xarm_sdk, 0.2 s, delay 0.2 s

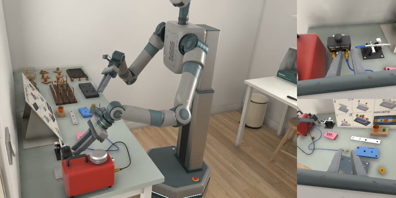R 589 35 167, 56 51 -65, 32 -86 -40, 28. L 788 530 91, 71 1 -70, 11 -99 10, 28. Base. Camera 862 1626 847, -32 -85 -41, -94 33 6
right.set_servo_cartesian([588.9, 35.3, 166.6, -148.0, -40.3, -1.6])
right.set_gripper_position(188)
left.set_servo_cartesian([788.4, 529.6, 91.0, 171.8, -44.9, 12.1])
left.set_gripper_position(188)
base.move(0.0, 0.0, 0.0)

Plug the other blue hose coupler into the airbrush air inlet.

right.set_servo_cartesian([588.7, 35.3, 166.7, -148.0, -40.3, -1.5])
left.set_servo_cartesian([744.1, 477.3, 124.7, 172.6, -45.0, 0.8])
base.move(-0.1, 0.0, 0.0)
